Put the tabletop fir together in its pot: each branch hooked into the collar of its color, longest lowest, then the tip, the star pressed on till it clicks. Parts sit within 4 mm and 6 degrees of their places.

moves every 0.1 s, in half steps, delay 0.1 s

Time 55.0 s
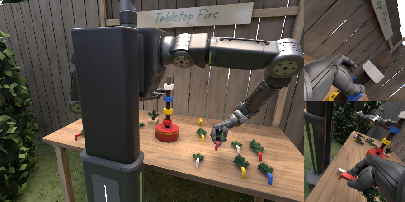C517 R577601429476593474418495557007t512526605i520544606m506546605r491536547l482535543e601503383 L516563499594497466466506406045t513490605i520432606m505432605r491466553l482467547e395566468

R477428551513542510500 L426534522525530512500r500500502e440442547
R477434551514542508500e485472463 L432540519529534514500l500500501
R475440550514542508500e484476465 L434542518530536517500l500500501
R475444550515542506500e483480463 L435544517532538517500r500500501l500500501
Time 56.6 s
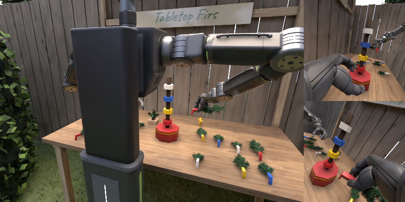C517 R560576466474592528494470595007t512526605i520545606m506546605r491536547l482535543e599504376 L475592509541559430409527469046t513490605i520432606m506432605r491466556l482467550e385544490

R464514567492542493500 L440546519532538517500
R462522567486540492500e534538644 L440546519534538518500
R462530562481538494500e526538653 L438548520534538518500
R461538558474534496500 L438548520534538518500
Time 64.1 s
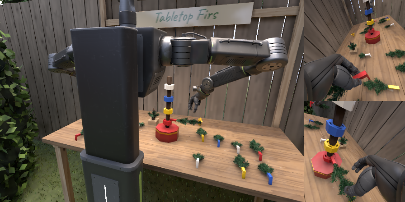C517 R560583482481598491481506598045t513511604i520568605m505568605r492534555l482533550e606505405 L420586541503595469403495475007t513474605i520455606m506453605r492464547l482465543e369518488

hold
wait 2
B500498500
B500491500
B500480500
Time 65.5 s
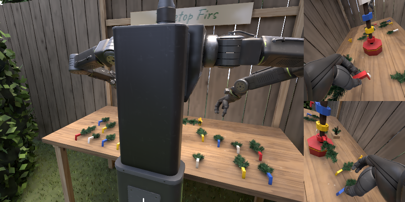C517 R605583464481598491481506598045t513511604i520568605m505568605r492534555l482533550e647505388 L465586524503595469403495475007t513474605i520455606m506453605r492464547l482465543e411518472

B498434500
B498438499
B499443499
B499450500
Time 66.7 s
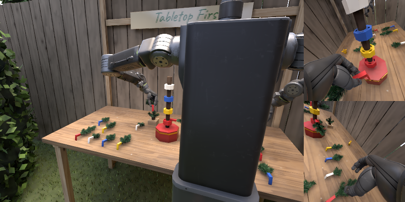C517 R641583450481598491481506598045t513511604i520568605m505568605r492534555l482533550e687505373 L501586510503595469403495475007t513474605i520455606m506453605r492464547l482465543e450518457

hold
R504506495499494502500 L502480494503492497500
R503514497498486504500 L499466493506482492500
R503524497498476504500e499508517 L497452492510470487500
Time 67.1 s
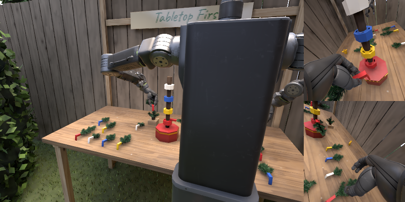C517 R642584449480598490479506598045t513511604i520568605m505568605r492534555l482533550e687505373 L502584510505595470404496472007t513474605i520455606m506453605r492464547l482465543e449517455

R506530496498470506500e500512522 L496446490512462481500
R509536495498466506500e499518523 L496448488515458478500
R509538495497464507500e499518530 L497456486518456477500
R510538497497462507500e498522532 L499464487520456478500
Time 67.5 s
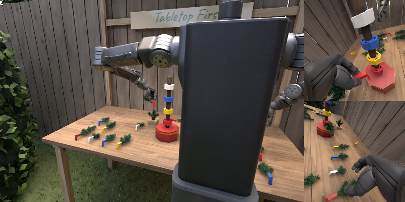C517 R643590448480597484462507592045t513511604i520568605m505568605r492534555l482533550e687507376 L502576509520596480412509453007t513474605i520455606m506453605r492464547l482465543e443508447

R508538497499462508500e496524535 L499474487520454478500
R508540497499462508500 L499482487521454480500
R506540496499462508500 L497490486519452484500
R506540496497462507500 L497500486520452489500
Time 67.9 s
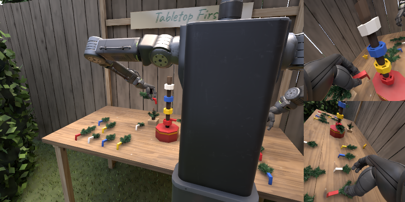C517 R644596448479596479444506583045t513511604i520568605m505568605r492534555l482533550e686510382 L503573507534594497428524435007t513474605i520455606m506454605r492464547l482465543e439499440

R506540496497462507500 L497510486518450492500
R506538496498464506500 L498522484512450498500
R505536498500466506500 L499532482505452504500
R503536497500466506500 L502542484494458510500
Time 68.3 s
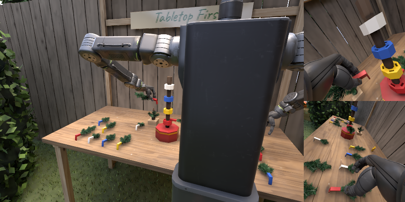C517 R645602447481594473429505570045t513511604i520568605m505568605r492534555l482533550e685516387 L502575506534593515448532421007t513474605i520455606m506454605r492464547l482465543e437500434

R506538496499466508500 L508550486485462515500
R506540496497464507500 L508556490475468520500
R505540498497462507500 L507558494467474523500t502482494i498510496
R505540498498462506500 L512558492463482522500
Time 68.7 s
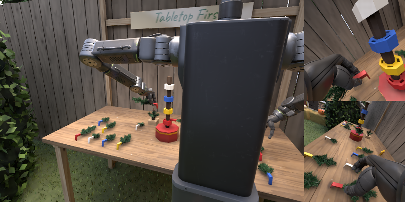C517 R646608447482593468416503555045t513511604i520568605m505568605r492534555l482533550e682521393 L503583505524597510462519409007t514474605i521455606m506454605r492464547l482465543e438504437

R503538497498464506500 L520558489466488519500
R504534495498468506500 L528550485475494514500
R504528495498472506500 L532542485
R502518496498480504500 L527528487
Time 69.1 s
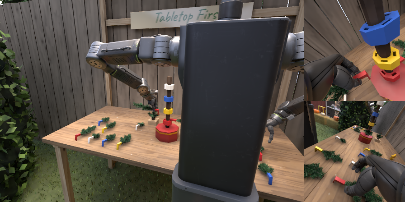C517 R647614447485592464408500539045t513511604i520568605m505568605r492534555l482533550e679527400 L506592503515599496466501406007t513474605i522455606m506453605r492464547l482465543e442507445

R501510498
hold
hold
hold
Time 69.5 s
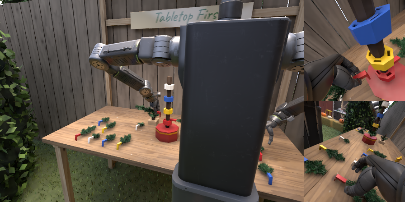C517 R647615447486592463406500534045t513511604i520568605m505568605r492534555l482533550e678528401 L508594502515599495466500406007t513474605i522455606m506453605r492464547l482465543e443508447

R494514493t500501500i500499500m500499500e495504507 L514500493502492501500
R487530488501500498500t500505500i500495500m500496500e491512511 L529498488504486502500
R482546486 L540498482506480502500
R481552484t500505500i500495500m500496500 L542496483506480502500
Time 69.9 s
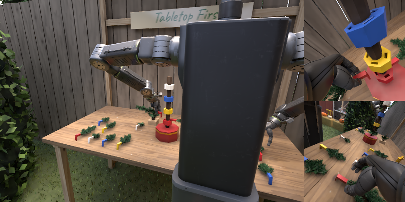C517 R645619446487592463406500534038t513514604i520565605m505566605r492534555l482533550e677529403 L511594501514599497471501404007t513474605i522456606m506453605r492464547l482465543e444509449

R484552481t500504500i500495500m500496500 L531502487506484500500
R486546481t500504500i500495500m500496501 L519506490
R492538484t500504500i500495500m500496501 L509514495
R495530487t500504500i500494500m500495500 L503520497
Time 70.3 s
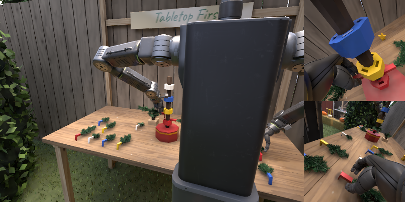C517 R643626443487592463406500534029t513518605i520559605m505561606r492534555l482533550e674534403 L515595500514599500478503403007t513474605i522456606m506453605r492464547l482465543e446511452

R496520490t500504500i500494500m500494500 L501528498
Rt500504500i500494500m500494500 L498532499
R500504496t500504500i500494500m500495500 L499538497
Rt500504500i500494500m500494500 L499536497
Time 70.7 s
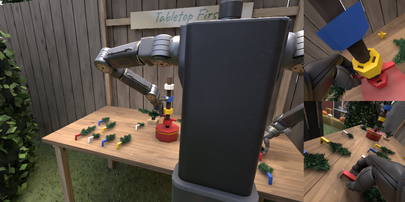C517 R643629442487592463406500534018t513523605i520552606m505554606r492534555l482533550e674535403 L515600500514599500478503402007t513474605i522456606m506453605r492464547l482465543e447513454

Rt500504500i500494500m500494500 L499528497
Rt500505500i500494500m500494500
Rt500505500i500494500m500494500
Rt500500499i500499499m500494499 Lt504482494
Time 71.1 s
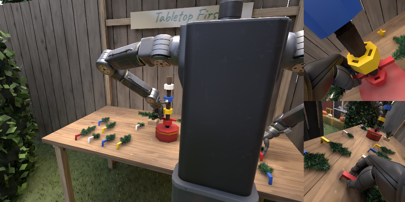C517 R643629442487592463406500534009t513526605i520547607m505548606r492534555l482533550e674535403 L515603500514599500478504402007t512474605i522456606m506453605r492464547l482465543e448514455

Rt500505499i499496499m500498499
Rt500512496i498494497m500497497r500500499l500500499
Rt501518495i498492497m500496497r500500497l500500498 Lt503486496i497507498m499506498
R500494500t502518494i498491496m499494496l501500498 Lt501495499i499502499m500502499
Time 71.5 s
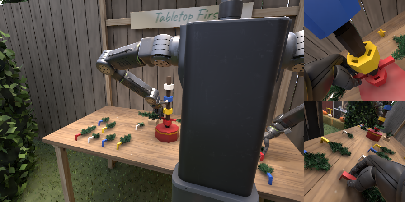C517 R643629442487592463406500534008t512526605i520546606m505547605r492534554l482533549e674536403 L515603500514599500478504402007t512474605i522455606m506453605r492464547l482465543e448514455

R500486500m499493497l501501498 L502502496499500502500t500501500i500499500m500499500
R503468499r500500498l501501498 Lt500502500i501497501
R506452496498502499500r500500498 L501500498500500500500t500502500i501497500m500498500
R518438492498510499500e531452476 Lt501502500i500496500m500497500
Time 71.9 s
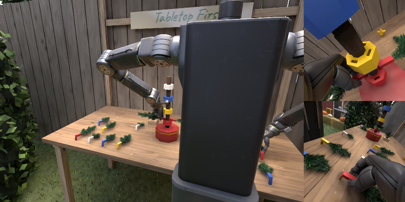C517 R643626442487592463406501534007t512527604i520546606m505547606r492534551l483534546e675533401 L515604500514599500478503402011t512477605i522454607m506452605r492464547l482465543e448515455

R529434486499516497500r500500498l500500498 L499494497t501504500i500493499m500494500r500501501l500500501
R542434483499522497500 L494484500t501508499i500482499m500489500r500502503l501502502
R548434478499526497500 L489470500t500512500i500482499m500485500r500502505l500502504
R552436478499528497500m500492496r500501498l500500498 L477448499499504502500t500512500i499483499m499486500l500501503
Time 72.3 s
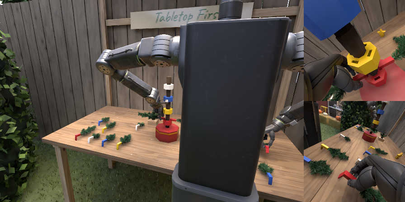C517 R650614439485592464411503545007t512527604i520546606m505547606r492534550l482534545e681525395 L514601500514599500478503402035t513486605i522438606m506438606r492466551l482467546e447514454

R553438476499528497500 L466430493498508506500t500506500l500500502
R555438477499528497500 L458424472498518510500r500500502l500500501
R555438477499530497500 L455428447498528516500i499499500l500500501
R555438477499530497500r499501499l500501500 L459444427498538516500r500500502l500500501
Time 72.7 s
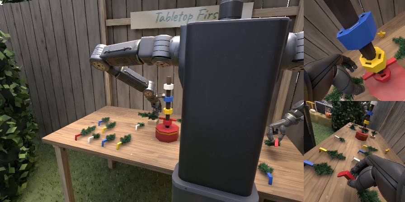C517 R657606437481592466418504557007t512527604i520546606m506547605r492535548l482534543e685518384 L508591497509600498471501404045t513490605i520432605m505432605r492466553l482467547e442507445

R555438477499530497500 L465460417496544516500l500500501
R555438477499528497500 L476478417493548506500r500500502l501500503e475468429
R557438478499528497500 L486490423490548498500e482472443
R556438480499528497500 L498496436486548488500
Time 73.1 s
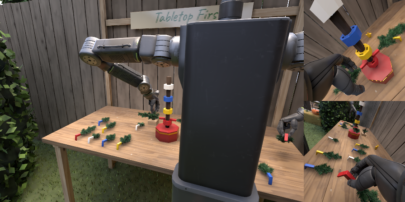C517 R666596433478592469428505569007t512527604i520546606m506547605r491536547l482535543e686512373 L504586484503600494449496414045t513490605i520432606m505432605r492466555l482467550e437501433

R556440480499528497500 L504498448484546481500
R548448483499524497500 L506498464485538479500
R538458485499520497500 L507498477488528482500
R523472490 L505498489493516486500
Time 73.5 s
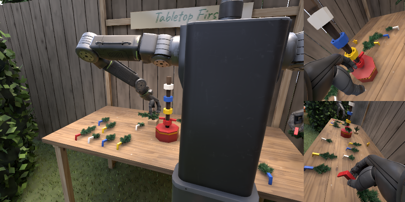C517 R673588431475593472438507578007t512527604i520546606m506547605r491536547l482535543e686508365 L505586477510598485431496428045t513490605i520432606m505432605r492466555l483467550e437498431

L502500494
R504494495 L502500496
L501500498498502499500
Rt504516495r500501499
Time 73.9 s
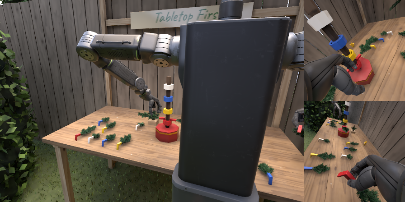C517 R675586430474593473440507580007t512527604i520546606m506547605r491536547l482535543e686507364 L505586476513598483428497430045t513490605i520432606m505432605r492466555l483467550e437497432

L499500497
hold
hold
hold
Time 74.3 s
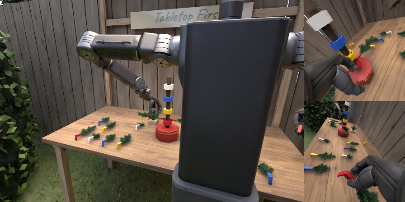C517 R675586430474593472440507580007t514527605i520546606m505547605r491536547l482535543e686507364 L505586476512598482428496431045t513490605i520432606m505432605r492466555l483467550e437497432

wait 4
B500501500
B498505500
B497511500
L494500498 B495516500
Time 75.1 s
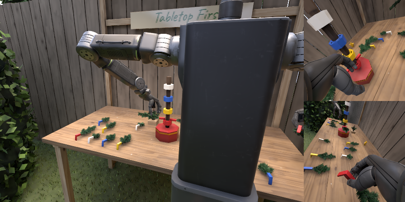C517 R674587430474593473440507580007t514527605i520546606m505547605r491536547l482535543e683507364 L504586476512598482428496431045t513490605i520432606m505432605r492466555l483467550e435497432

B493522500
B491527500
B490533500
B488538500
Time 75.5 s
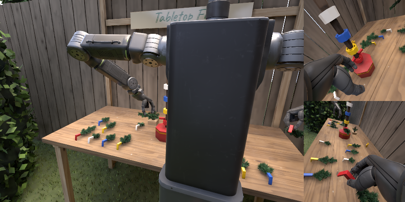C517 R661586431474593473440507580007t514527605i520546606m505547605r491536547l482535543e672507364 L492586477512598482428496431045t513490605i520432606m505432605r492466555l483467550e423497433

B486542500
B485546500
B484551500
B483555500
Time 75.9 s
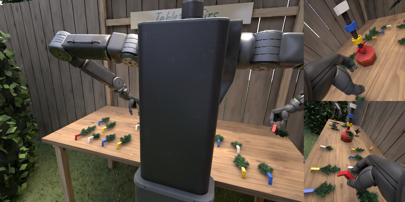C517 R641586432474593473440507580007t514527605i520546606m505547605r491536547l482535543e651507365 L471586478512598482428496431045t513490605i520432606m505432605r492466555l483467550e402497434

B482558500
B481562500
Rt502517494 B480565500
B479567500
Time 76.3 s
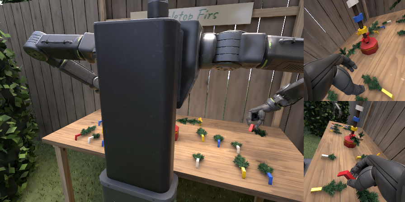C517 R613586433474593472440507580007t513527605i520546606m505547605r491536547l482535543e624507367 L444586479512598482428496431045t513490605i520432606m505432605r492466555l483467550e375497435

B478568500
B477570500
B477571500
B478571500
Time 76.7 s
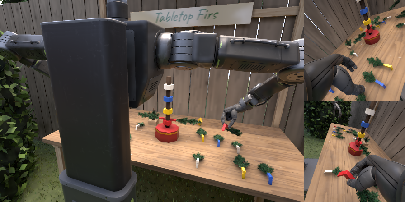C517 R582586434474593473440507580007t513527605i520546606m506547605r491536547l482535543e592507368 L412586480512598482428496431045t513490605i520432606m505432605r492466555l483467550e344497436

B478571500
B477572500
B477571500
B478569500
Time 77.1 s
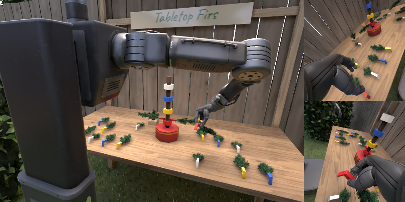C517 R546586436474593472440507580007t513527605i520546606m506547605r491536547l482535543e560507369 L376586482512598482428496431045t513490605i520432606m505432605r492466555l483467550e312497438

B479567500
B480566500
B480563500
B481560500
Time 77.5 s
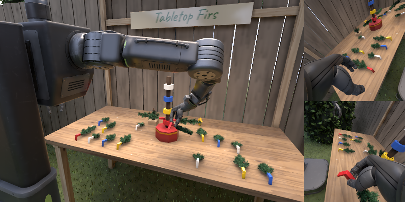C517 R520586437474593472440507580007t513527605i520546606m506547605r491536547l482535543e531508371 L350586483512598482428496431045t513490605i520432606m505432605r492466555l483467550e282497439

B482557500
B483553500
B484549500
B486545500
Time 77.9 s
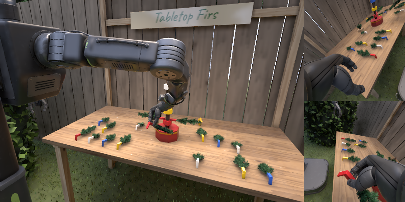C517 R496586438475593472440507580007t513527605i520546606m506547605r491536547l482535543e507508372 L326586484512598482428496431045t513490605i520432606m505432605r492466555l483467550e258497440

B487540500
B489535500
B491530500
Ri498492497 B492525500
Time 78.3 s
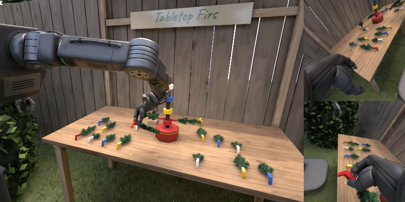C517 R478586439475593472440507580007t513527605i520546606m506547605r491536547l482535543e491508373 L308586485512598482428496431045t513490605i520432606m505432605r492466555l483467550e242497441

B494520500
B496514500
B497508500
hold
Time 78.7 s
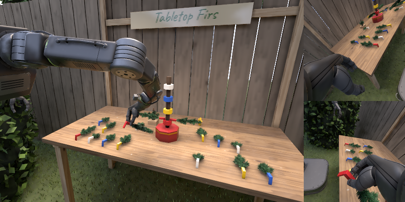C517 R473586440475593472440508580007t513527605i520546606m505547605r491536547l482535543e484507373 L303586485513598482428496431045t513490605i520432606m505432605r492466555l483467550e235497441

R503500497
hold
hold
hold
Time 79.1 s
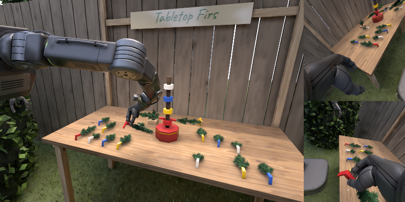C517 R473586439474593472440507580007t513527605i520546606m506547605r491536547l482535543e484507373 L303586485512598482428496431045t513490605i520432606m505432605r492466555l483467550e235497441

hold
hold
hold
R506500502501510498500 L514504502500506500500
R512500507499520497500 L529510503498512499500
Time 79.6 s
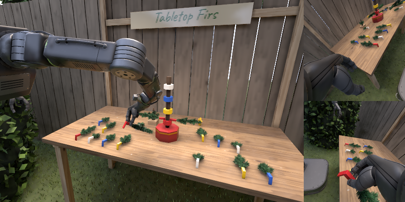C517 R473586439474593473441507581007t513527605i520546606m506547605r491536547l482535543e484507373 L304586485512598482428496431045t513490605i520432606m505432605r492466555l483467550e235497441

R519500512500532496500 L550518505496520498500
R526502515500540496500 L562522508496524498500
R530502517498546495500 L572526508494528498500
R532504517499550493500 L576526510497530497500
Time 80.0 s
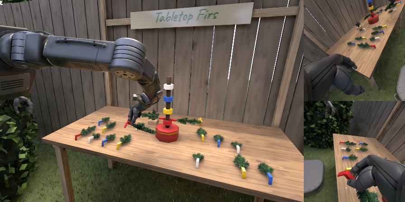C517 R476587441472593476455509589007t513527605i520546606m506547605r491536547l482535543e483507371 L311589486511597479421495439045t513490605i520432606m505432605r492466555l483467550e238504450

R533502520499552493500 L578526510495532496500
R533502520499552493500 L578526510497532497500
R533502520499552493500 L578526510496530498500
R533504520500552494500 L579528508496530498500
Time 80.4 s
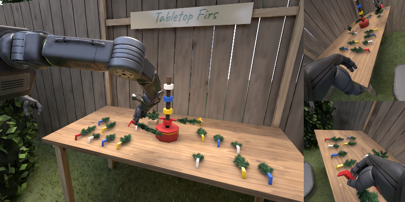C517 R481587445469594483481512598007t513527605i520546606m506547605r491536547l482535543e483506369 L323593488508596475412495453045t513490605i520432606m505432605r492466555l483467550e244512460

R534504518500552494500 L579528508494530498500
R534502518500552494500 L581528509494532498500
R534502518499552493500 L580526511495532496500
R533502520499552493500 L580526511497532497500e571544559
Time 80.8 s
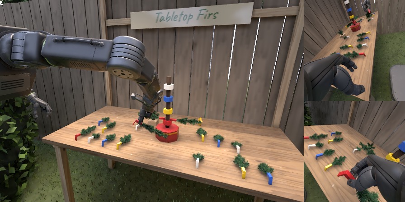C517 R487588448469595491509512599007t513527605i520546606m505547605r491536547l482535543e483506368 L335598489504595470405495468045t513490605i520432606m505432605r492466555l483467550e253521470

R533502520499552493500 L578526510497530497500
R533502520499552493500 L578526510496530498500
R533502520499552493500 L579526508496530498500
R533502520499552493500 L581526509495530496500
